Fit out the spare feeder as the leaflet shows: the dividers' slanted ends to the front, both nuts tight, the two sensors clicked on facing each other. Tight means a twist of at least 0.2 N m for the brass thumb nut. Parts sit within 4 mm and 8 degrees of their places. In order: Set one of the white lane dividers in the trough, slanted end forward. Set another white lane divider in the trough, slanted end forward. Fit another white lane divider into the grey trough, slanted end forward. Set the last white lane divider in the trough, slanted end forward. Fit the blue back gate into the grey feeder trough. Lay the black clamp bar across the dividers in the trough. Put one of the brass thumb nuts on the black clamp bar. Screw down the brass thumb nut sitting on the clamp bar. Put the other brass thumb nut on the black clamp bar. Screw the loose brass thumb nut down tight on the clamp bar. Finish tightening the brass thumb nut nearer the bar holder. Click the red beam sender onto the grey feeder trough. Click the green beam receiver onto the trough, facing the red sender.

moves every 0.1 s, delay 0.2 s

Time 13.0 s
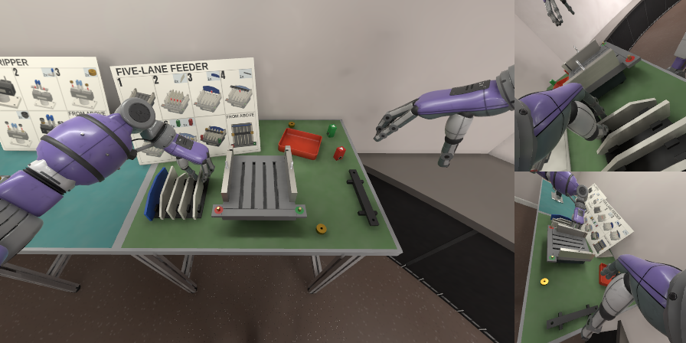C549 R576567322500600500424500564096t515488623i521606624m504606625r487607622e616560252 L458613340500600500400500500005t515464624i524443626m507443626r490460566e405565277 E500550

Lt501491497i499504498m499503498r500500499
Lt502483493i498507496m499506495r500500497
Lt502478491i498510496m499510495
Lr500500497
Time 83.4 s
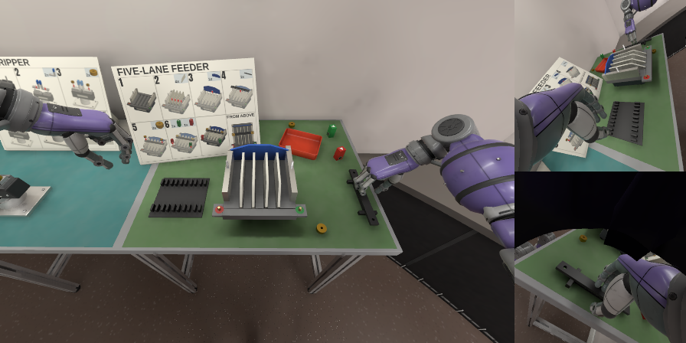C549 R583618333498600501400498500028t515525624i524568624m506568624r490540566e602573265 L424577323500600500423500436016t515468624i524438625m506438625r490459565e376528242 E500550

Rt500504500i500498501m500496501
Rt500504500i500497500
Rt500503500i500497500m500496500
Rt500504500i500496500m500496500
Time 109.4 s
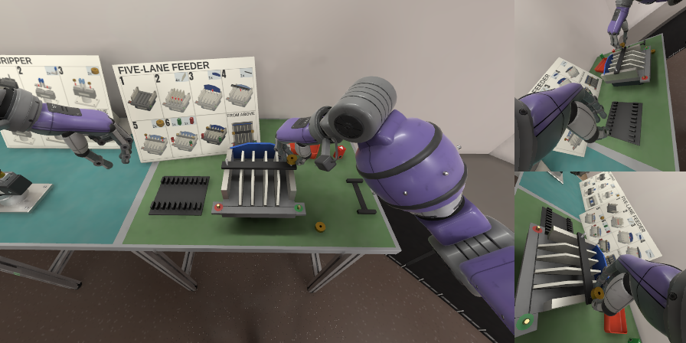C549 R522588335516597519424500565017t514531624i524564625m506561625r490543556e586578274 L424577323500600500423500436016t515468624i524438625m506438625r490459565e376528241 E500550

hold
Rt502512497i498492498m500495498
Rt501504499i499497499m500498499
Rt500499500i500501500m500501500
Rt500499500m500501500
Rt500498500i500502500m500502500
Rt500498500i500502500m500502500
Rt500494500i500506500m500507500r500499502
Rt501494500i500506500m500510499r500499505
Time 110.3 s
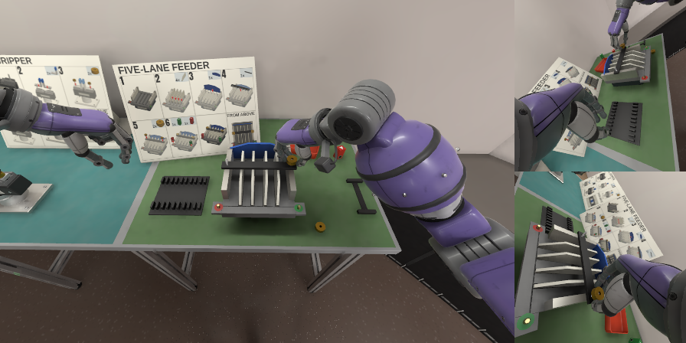C549 R522588335515597518424500565022t514529624i524567625m505564626r490543556e586578274 L424577323500600500423500436016t515468624i524438625m506438625r490459565e376528241 E500550

Ri500504500r500499505
Ri500501500m501503500r500499505
Rt500499500i500499500r500499505
Rr500499504
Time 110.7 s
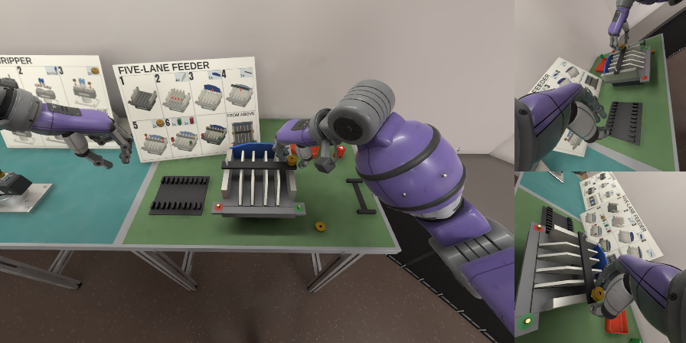C549 R522588335516597518424500565035t515523624i524573625m506573625r490542560e586579274 L424577323500600500423500436016t515468624i524438625m506438625r490459565e376528241 E500550

R500498500r500499503
R500489500500499500500r500499502
R500480500500495500500
R501483500498482501500
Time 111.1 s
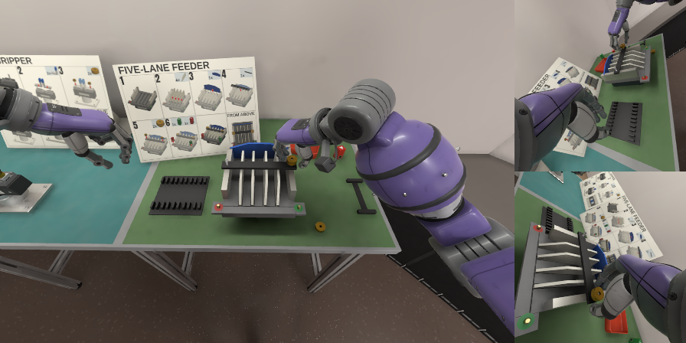C549 R522588335516597518424500565035t515522624i524572625m506572625r490541565e586578274 L424577323500600500423500436016t515468624i524438625m506438625r490459565e376528241 E500550

R502492500497468501500
R502495501496460502500
R501496501496459502500
R501497501496459501500
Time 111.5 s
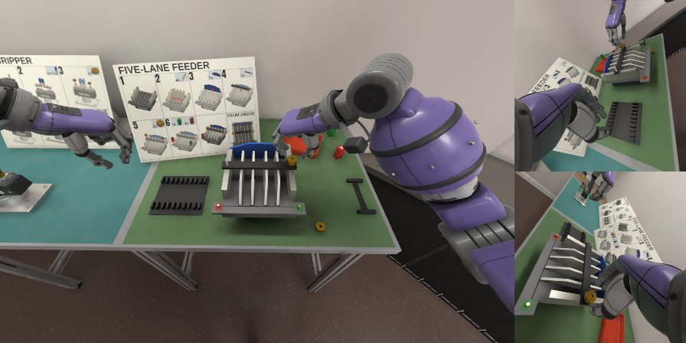C549 R522582335508598520407501536035t515522624i524572625m506572625r490540566e588574277 L424577323500600500423500436016t515468624i524438625m506438625r490459565e376528241 E500550

R501497501496459500500
R500496501496459499500
R500496501496459498500e484470526
R499496501496459497500e488459526
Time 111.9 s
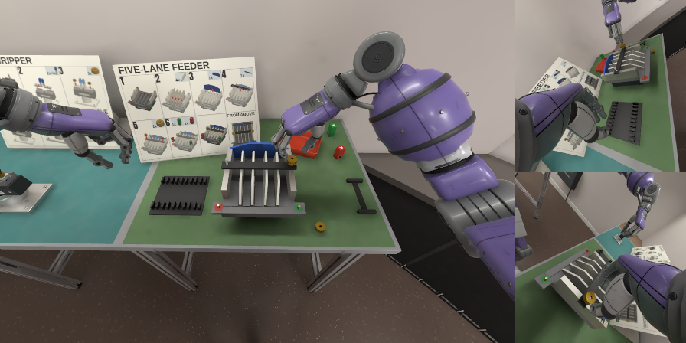C549 R523580335496599515403500474035t515522624i524572625m506572625r490540566e585567284 L424577323500600500424500436016t515468624i524438625m506438625r490459565e376528241 E500550

R500496501497459497500e484455526
R500499501497459497500e478459522
R499501501498460497500e473462519
R498502501499459496500e469463517
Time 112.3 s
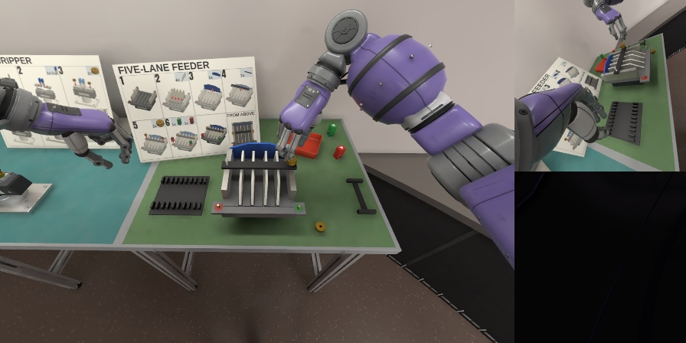C549 R522579335494600507431500427035t515522624i524572625m506572625r490540566e578551295 L424577323500600500424500436016t515468624i524438625m506438625r490459565e376528241 E500550

R498502501499459496500e468460514
R499503500499462496500e470462510
R500502500500468496500e476470505
R500502500501481498500
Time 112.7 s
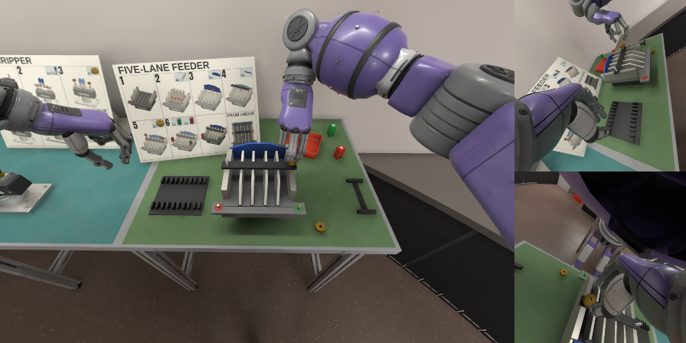C549 R522579335497600500493500400035t515522624i524572625m506572625r490540566e566535302 L424577323500600500423500436016t515468624i524438625m506438625r490459565e376528241 E500550

R500501500500494499500
hold
hold
R500508500e498495500
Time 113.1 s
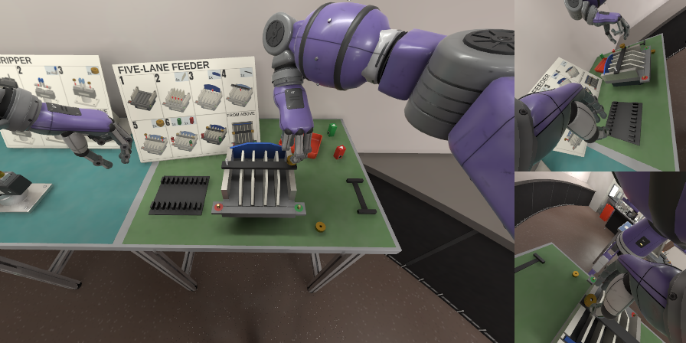C549 R522580335500600500516500401035t515522624i524572625m506572625r490540566e559527304 L424577323500600500423500436016t515468624i524438625m506438625r490459565e376528241 E500550

R500516500e497496500
R500518500
R500517500t500502500i500498500m500497500
R500509501t500504500i500495500m500495500
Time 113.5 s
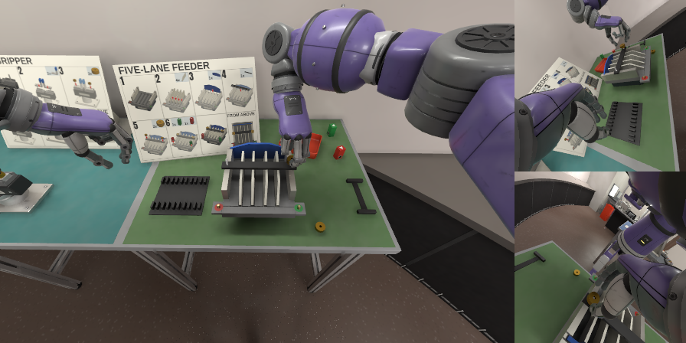C549 R522584335500600500516500401035t515522624i524572625m506572625r490540566e558526304 L424577323500600500424500436016t515468624i524438625m506438625r490459565e376528241 E500550

R500503500501500500500m500495500
Rt500504500i500495500m500495500
R500500500t500503500i500495500m500495500
Rt500503500i500495500m500495500
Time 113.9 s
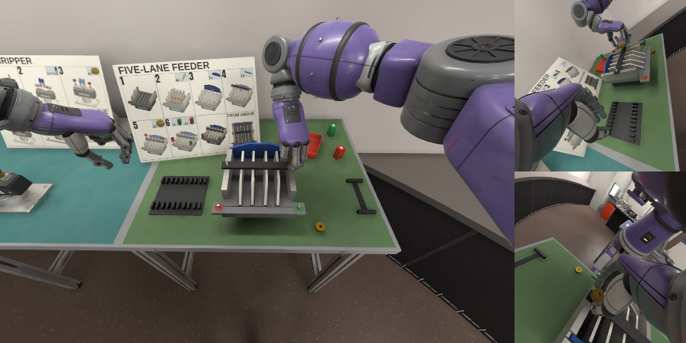C549 R522588335500600500516500401027t515526624i524567625m506567625r490540566e558528304 L424577323500600500423500436016t515468624i524438625m506438625r490459565e376528241 E500550

Rt500503500i500495500m500495500
Rt500504500i499500500m500500499
Rt500505499i499497499m500497499
R500500501500504500500t501511497i499494498m499494497r500500497
R500501500500523500500t501516495i499491497m499491497
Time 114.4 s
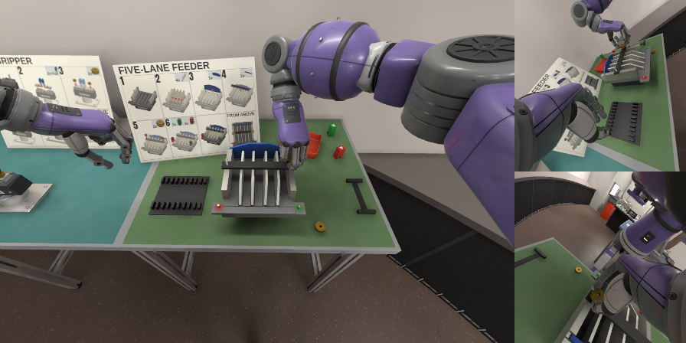C549 R522588335500600500516500401021t515528624i524563626m507563626r490540566e558528304 L424577323500600500423500436016t515468624i524438625m506438625r490459565e376528241 E500550

R500501500500545501500r500500497e531504495
R500500500500556501500t501515495i498490497m500491497r500500497
R500500500500556500500r500500497e548499486
R500500500500556501500
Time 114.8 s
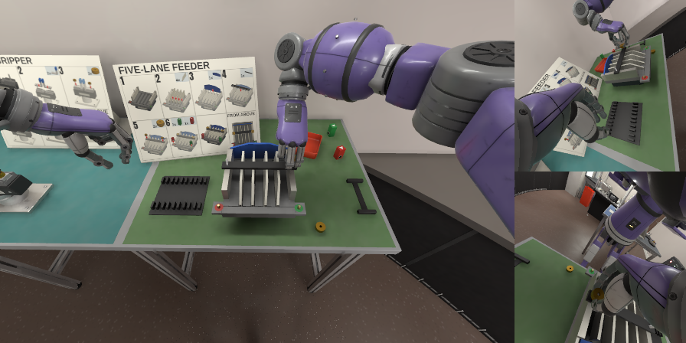C549 R522588335500600501481501402018t515530624i524563625m506562625r490540563e565529303 L424577323500600500423500436016t515468624i524438625m506438625r490459565e376528241 E500550

R500500500500556501500t502516496r500501497e551495476
R500500500500557501500
R500500500500556501500e541486473
R500500500501551501500t503517495m500493497r500501498
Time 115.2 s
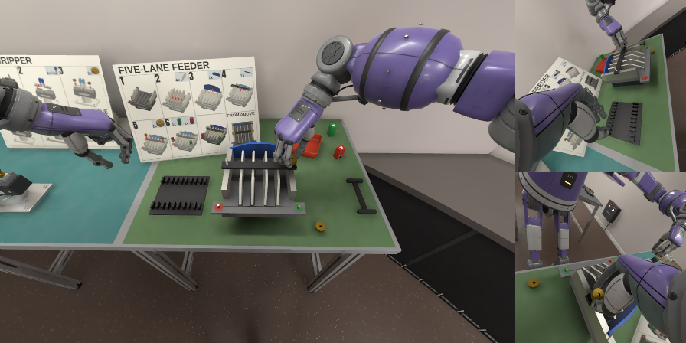C549 R522588335501600500414501449017t514529624i524562625m506562625r490540560e586528295 L424577323500600500423500436016t515468624i524438625m506438625r490459565e376528241 E500550

R500500500501545501500
R500500500500540501500e508468488
R500500500500534501500r500501499
R500500500500530500500e496475497
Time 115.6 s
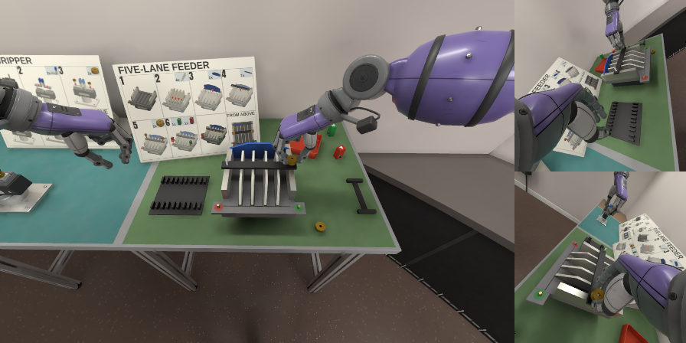C549 R522588335501600500403501524018t514529624i524562625m506562625r490542557e600521285 L424577323500600500423500436016t515468624i524438625m506438625r490459565e376528241 E500550

R500500499500529500500e501495498
R499501499499530500500e505515500 Le500500500
R499501500500536500500e505533503
R500500500500543500500e498532508
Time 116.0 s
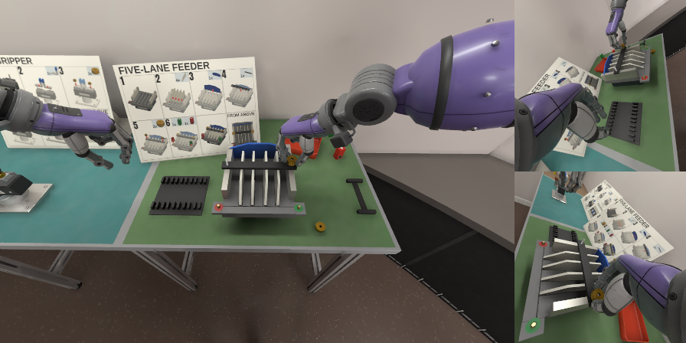C549 R522588335501600500425500566018t514529624i524562625m506562625r490543556e599511283 L424577323500600500423500436016t515468624i524438625m506438625r490459565e376528241 E500550

R500500500500548500500
R499501500500554500500
R499500500500557499500e458503529
R500500500500558499500e453497528
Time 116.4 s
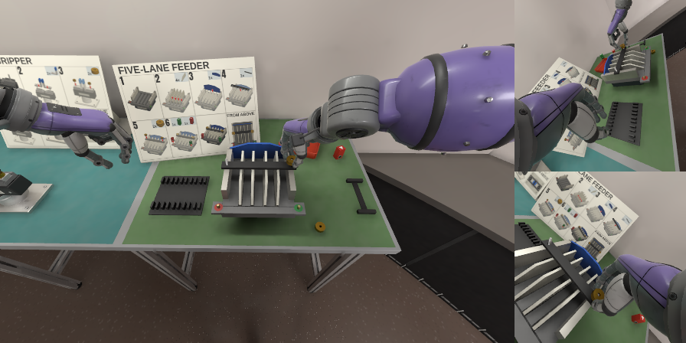C549 R522588335500600499476501597018t514530624i524562625m506562625r490543556e598522287 L424577323500600500424500436016t515468624i524438625m506438625r490459565e376528241 E500550

R500500501500558499500t505516495m499492497
R499501500500557499500e452498520
R499501500499558499500e447483516
R499500500499557498500e447472510
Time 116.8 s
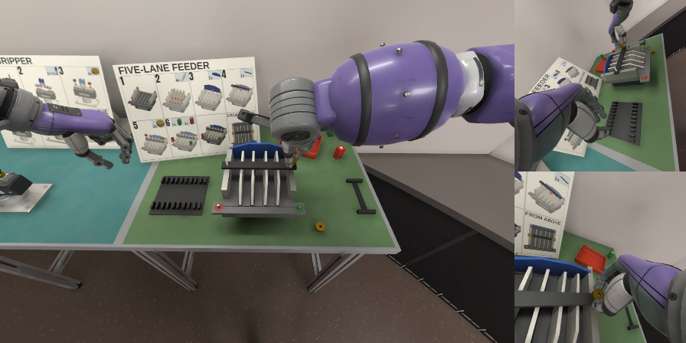C549 R522588335499600500557500582018t513529624i524561625m506562625r490543556e580523298 L424577323500600500424500436016t515468624i524438625m506438625r490459565e376528241 E500550

R499500500499540499500e463477504
R499500500499519500500
R500500500499505500500
hold
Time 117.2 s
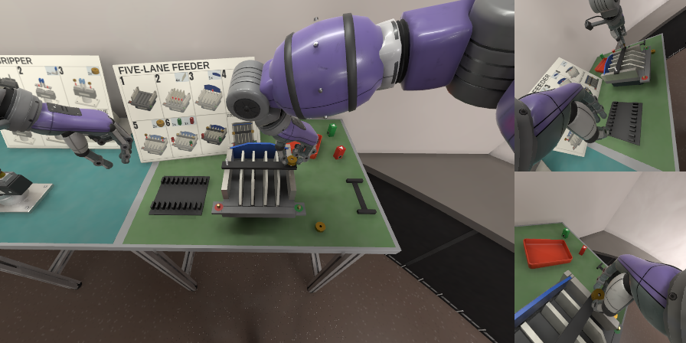C549 R522588335500600501598500520017t514530624i524562625m505562625r490543556e561514302 L424577323500600500424500436016t515468624i524438625m506438625r490459565e376528241 E500550

Rt505515496i499492498m500493497
R499500500499499500500t502507498i499497499m500497499
R500500500499498500500t500499500i500501500m500501500
R500500500499493500500
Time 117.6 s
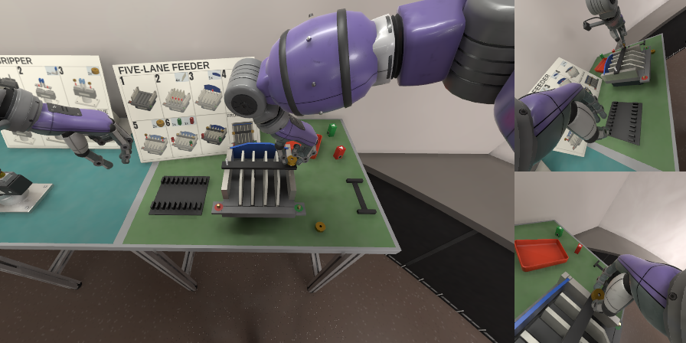C549 R522588335500600501599500516017t514529624i524562625m505562625r490543556e560514302 L424577323500600500423500436016t515468624i524438625m506438625r490459565e376528241 E500550

R499499500499486500500t500498500i500502500m500502500
R500498500500471500500t500498500i500502500m500502500
R500496500500455500500t500497500i500503500m500503500e526484491
R500496499499446500500e534484487
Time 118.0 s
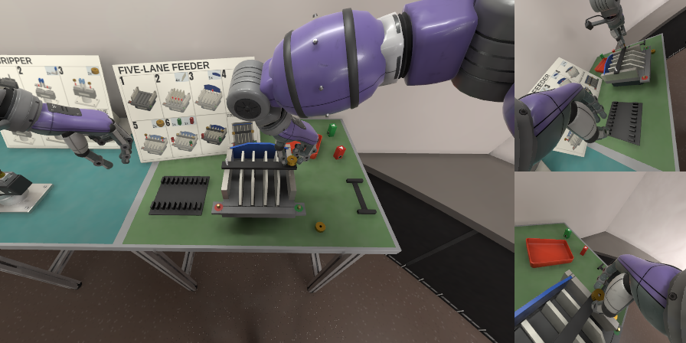C549 R522588335500600500595500532022t514527624i524564625m505565626r490543556e561513302 L424577323500600500423500436016t515468624i524438625m506438625r490459565e376528241 E500550

R500498499499444500500i500503500m500503500r500499501e543488483
R501500500500445500500t501500500r500499505
R501501499500445500500m501501500r500497506e548499477
R500500499500443501500r500498506
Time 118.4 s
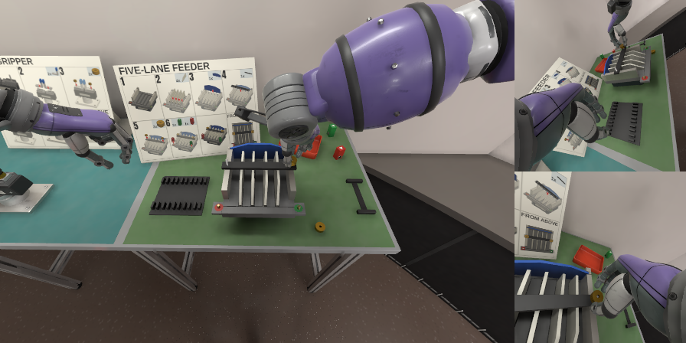C549 R522587335500600500543500591028t514525624i524567625m505568626r490542557e575507297 L424577323500600500423500436016t515468624i524438625m506438625r490459565e376528241 E500550

R500499500499444501500r500499505e538499475
R501499501500453501500
R501499501500465501500r500500502
R500501501499474501500r500500501e499486495
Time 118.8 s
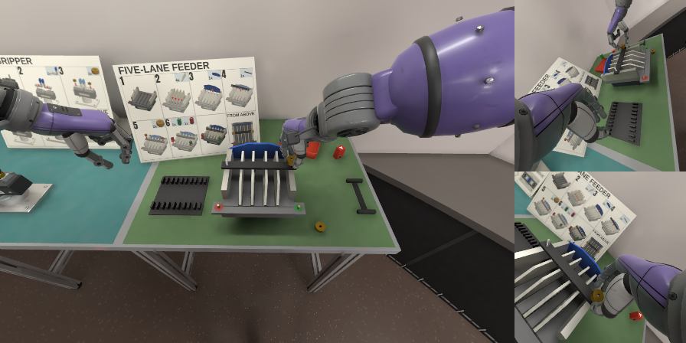C549 R522587335501600500461500592028t514525624i524568625m506568626r490540564e593507287 L424577323500600500423500436016t515468624i524438625m506438625r490459565e376528241 E500550

R500500501500476501500r500500501
R500499501500476500500e501500499
R500500501500475500500e511521500
R501501501500475500500e515536501
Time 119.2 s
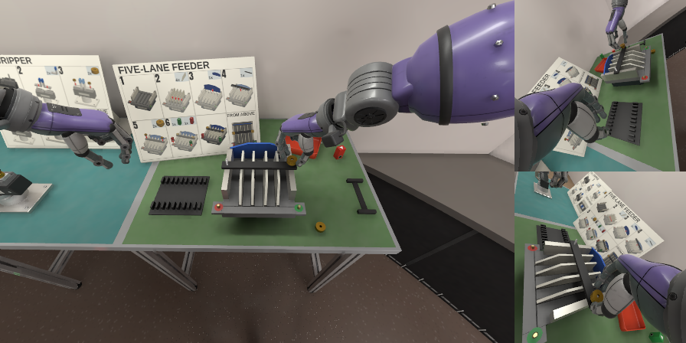C549 R522586335500600500427500569028t514525624i524568625m506568626r490540566e595502284 L424577323500600500423500436016t515468624i524438625m506438625r490459565e376528241 E500550

R501500500500474500500e513540501 Le500501499
R500500499500473501500e507539503
R500500500500465500500e498544508
R501501501500454499500
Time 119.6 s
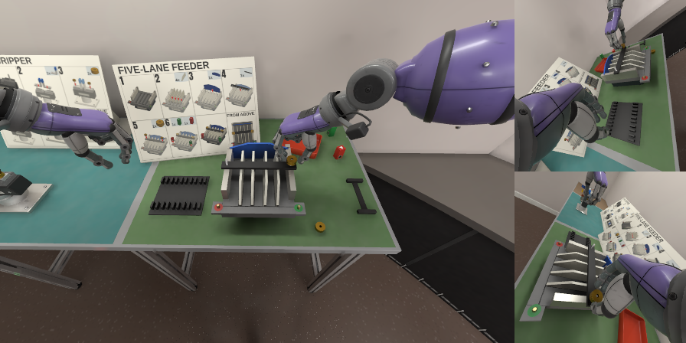C549 R522586335500600500407500536028t514525624i524568625m506568626r490540566e600515284 L424577323500600500424500436016t515468624i524438625m506438625r490459565e376528241 E500550

R500501501500446500500
R499500501500444501500
R499502500500444500500e453507527
R499504500501444499500i500499500m500498500
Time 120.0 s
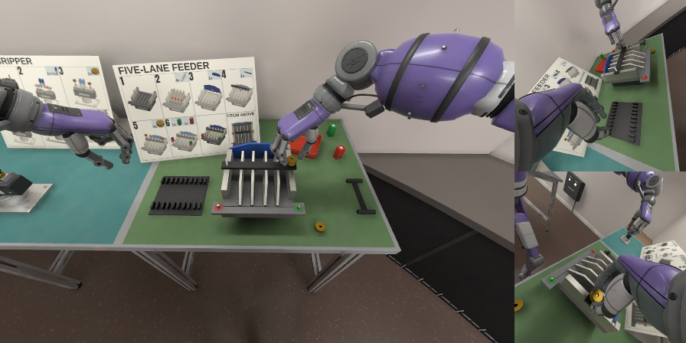C549 R522587335500600500405500468028t514525624i524568625m506568626r490540566e594530290 L424577323500600500424500436016t515468624i524438625m506438625r490459565e376528241 E500550

R499504500501450499500t501504500i500495500m500494500
R499503500500462498500e462498514
R500501501500478498500i500495500m500494500
R500500501501495498500t500499500i500495500m500494500
